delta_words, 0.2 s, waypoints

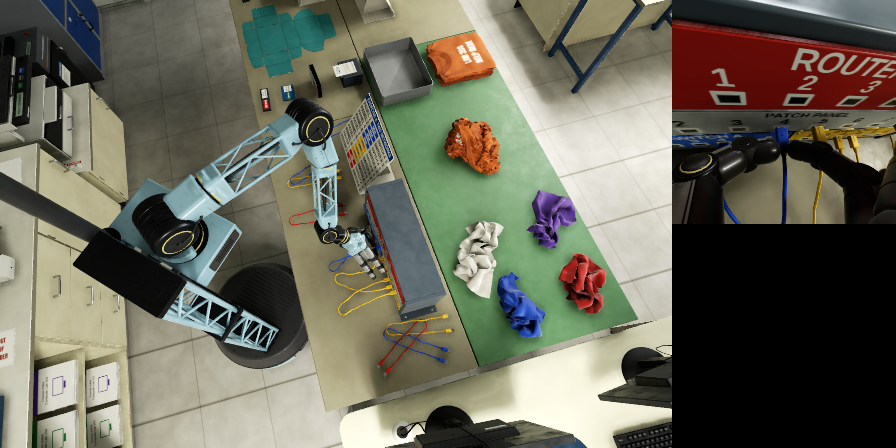R 93 1543 494, 71 71 -5, 12 -18 -98, 6, tips 0 -16 158, 30 127 155, 0 13 162, -30 123 158. Camera 1659, -5 93 37, 100 5 0

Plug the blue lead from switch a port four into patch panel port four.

R left 2 near 1 tipaway 0 open 2t500499500i500499500m500501500r500498501
